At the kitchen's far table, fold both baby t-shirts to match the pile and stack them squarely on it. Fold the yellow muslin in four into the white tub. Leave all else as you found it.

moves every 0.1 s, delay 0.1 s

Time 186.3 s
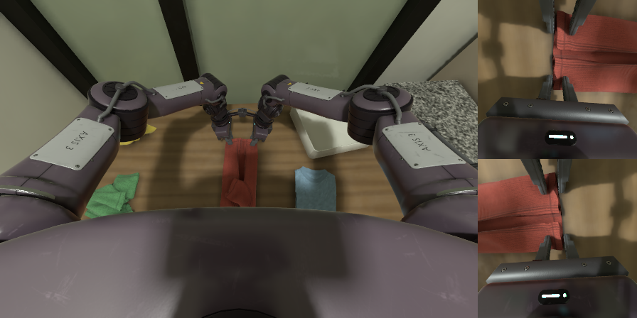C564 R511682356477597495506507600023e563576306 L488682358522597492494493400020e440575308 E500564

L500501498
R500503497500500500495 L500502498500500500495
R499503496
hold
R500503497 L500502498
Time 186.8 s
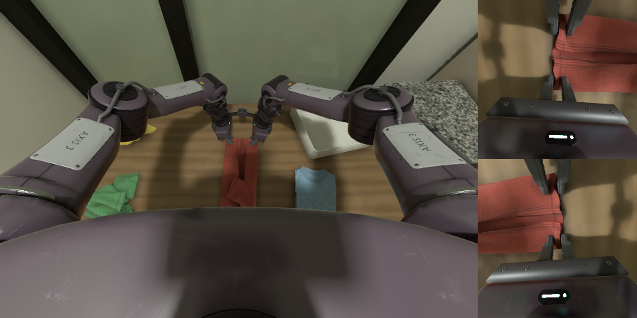C564 R511682356477597495506507600015e563576306 L488682357522597492494493400016e440575308 E500564

R500503497500500500495 L500502497501500500494
R500504496
L499502498
hold
R501503497499500500497 L499502498500500500497
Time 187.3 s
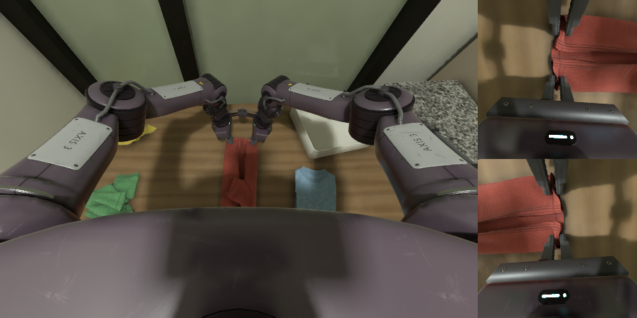C564 R511682356477597495506507600010e563576306 L488682357522597492494493400010e439574308 E500564

L499502497
R500503497500500500500
hold
hold
L499502497
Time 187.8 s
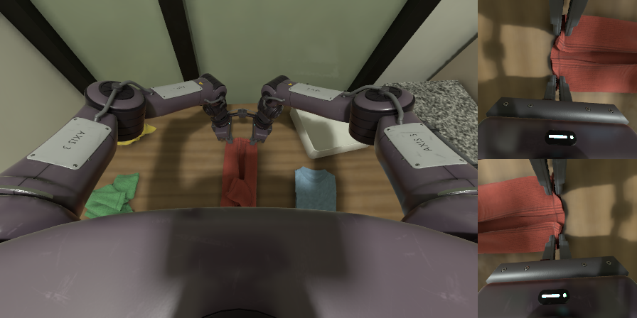C564 R511682355477597494506507600007e564576306 L488682357522597492494493400006e439574308 E500564

R501504497
hold
hold
L499503497
hold
hold
L499502497
hold
hold
hold
R500503497
hold
hold
hold
R500504497
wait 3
R501503497 L500503497
hold
R500504497 L499502497
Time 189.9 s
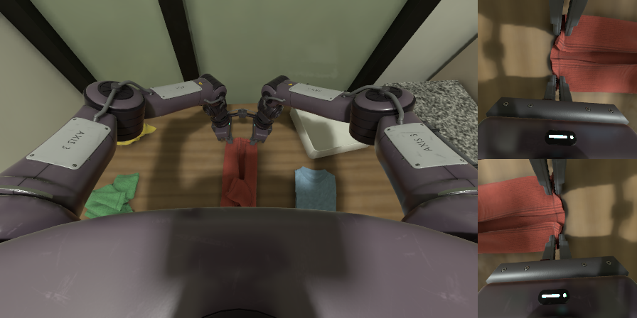C564 R511682355477597494506507600007e564576306 L488682357522597492494494400006e438574308 E500564

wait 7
R501503497
hold
R500504497
L499501497
hold
L499502498
hold
hold
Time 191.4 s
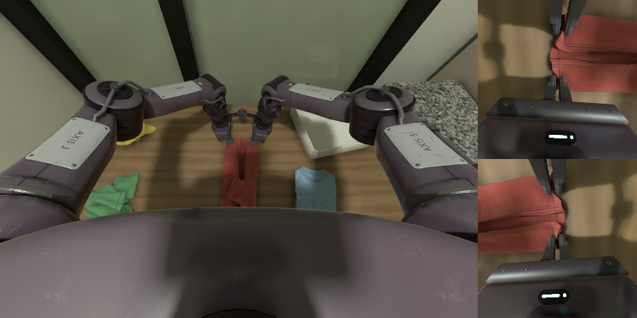C564 R511682355477597494506507600007e564576306 L488682357522597492494493400006e438574308 E500564

L500502498
hold
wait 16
R500499494502500500500 L499497494501500499500
R500492490503500500500 L499491491503500499500
R499486489504500500500 L499485490504500500495
